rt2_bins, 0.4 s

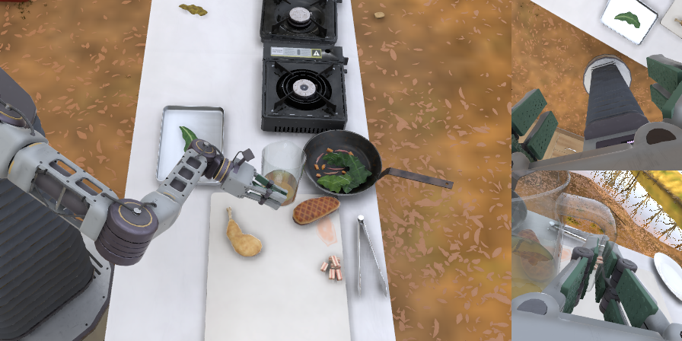R 531 -641 205, 44 -82 -37, -81 -54 24, 9. L 508 -22 701, 0 0 -100, 0 -100 0, 112. Camera -183 -1194 1598, 43 38 -82, 71 -71 4

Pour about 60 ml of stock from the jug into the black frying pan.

0 191 100 136 102 168 109 255 128 128 128 128 128 128 0
